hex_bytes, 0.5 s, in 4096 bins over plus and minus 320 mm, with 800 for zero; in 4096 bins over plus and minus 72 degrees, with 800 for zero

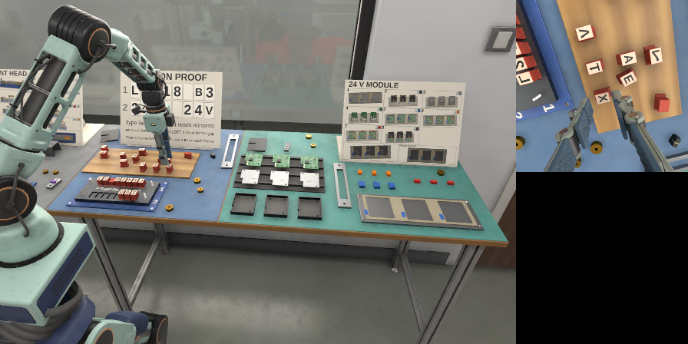R -337 679 1033, 0 100 1, 11 -1 99, 31. Base. Camera 746, -1 59 81, 100 2 0

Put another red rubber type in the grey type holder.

7FC8058B4800800800C5F800800800
